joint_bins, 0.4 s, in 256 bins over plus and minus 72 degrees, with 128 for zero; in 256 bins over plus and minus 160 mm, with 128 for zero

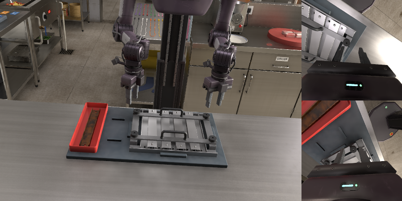R joints -3 8 -18 105 37 -102 97, 416 -189 121, 0 0 -100, -90 43 0, 44. L joints -6 -3 -6 106 -18 -101 -133, 415 155 122, 0 0 -100, -40 91 0, 44. Torso joints 905. Base. Camera 1433 -131 739, -85 2 -52, -2 100 7

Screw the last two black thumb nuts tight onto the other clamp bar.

128 138 135 144 127 110 126 102 127 121 142 145 125 112 114 102 128 128 128 128
